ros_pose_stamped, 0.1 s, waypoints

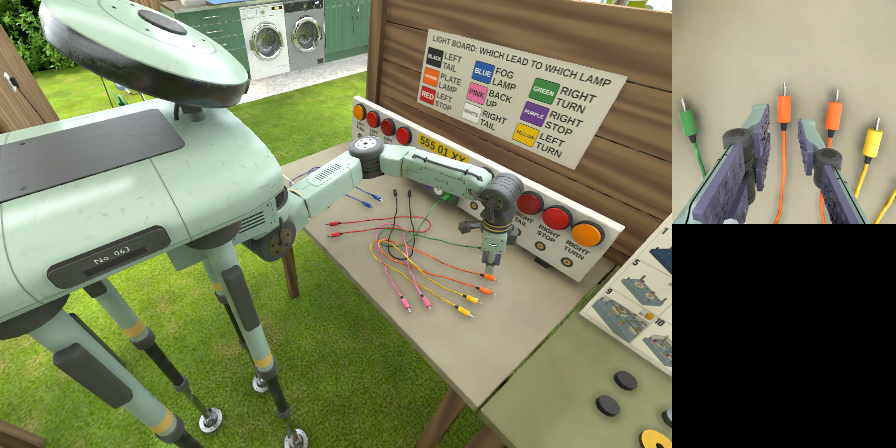R 708 -326 885, 17 -12 -98, -86 -50 -9, 24. Base. Camera 44 -544 1559, 43 60 -68, 81 -59 -1
pose: {position: {x: 0.7080, y: -0.3265, z: 0.8851}, orientation: {x: 0.859, y: -0.501, z: 0.105, w: 0.009}}
gripper: {position: 0.0239}
base: {forward: 0.0000, left: 0.0000, turn_left: 0.000}

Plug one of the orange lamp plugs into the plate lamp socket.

pose: {position: {x: 0.7106, y: -0.3239, z: 0.8509}, orientation: {x: 0.862, y: -0.496, z: 0.102, w: 0.009}}
base: {forward: -0.0001, left: 0.0003, turn_left: 0.000}
